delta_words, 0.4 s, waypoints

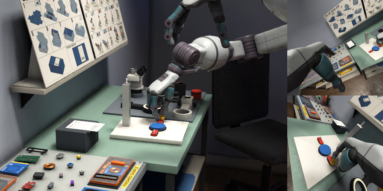R 72 614 1738, 0 100 0, -91 -1 -42, 0, tips 9 46 152, 33 76 156, 9 55 88. L 150 236 1269, 0 100 0, 98 0 -22, 119, tips 22 14 152, 30 -130 154, 6 -130 154. Base. Camera 662, 0 30 96, 100 -1 0

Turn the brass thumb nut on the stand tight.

R right 3 up 1 near 2 tipaway 0t514501499i491494497m500500500 L right 1 up 1 near 1 tipaway 0 B501500500
